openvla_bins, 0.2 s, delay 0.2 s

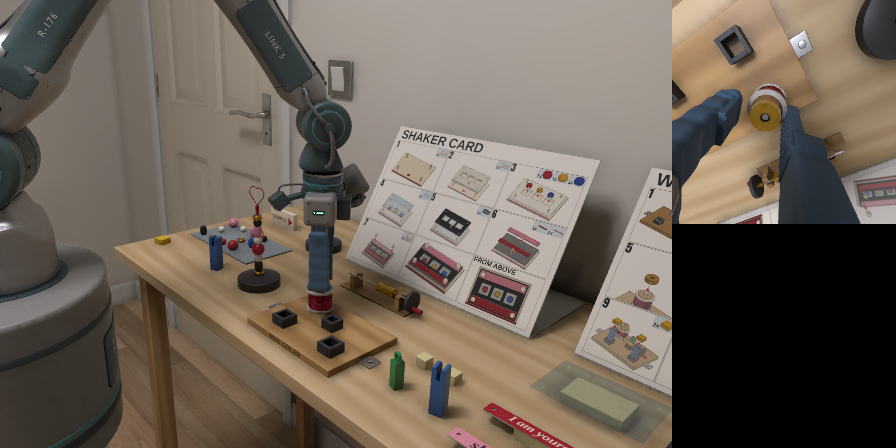R -23 83 929, -1 95 32, 8 -32 95, 43. Base. Camera 1245, 2 -95 -32

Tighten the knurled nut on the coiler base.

123 129 124 130 43 99 123 128 128 128
